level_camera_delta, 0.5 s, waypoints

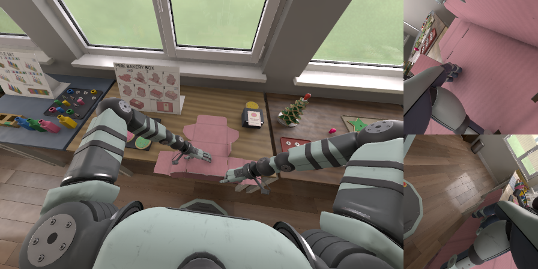R 139 673 153, -6 100 1, -100 -6 -6, 61, tips 13 -11 103, 13 88 104, 5 37 63, -8 34 55. L -23 740 286, 1 100 1, -99 1 12, 81, tips 13 31 89, 18 -110 89, 3 -112 90, -10 -111 88. Base. Head 7 58. Camera 738, 0 85 53, 100 0 0

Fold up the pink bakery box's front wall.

R471497520501463494490t499500500i500500500m500500500r500500500 L496511498499500505500t498498501i500500500m501517508r500500500 B500500500
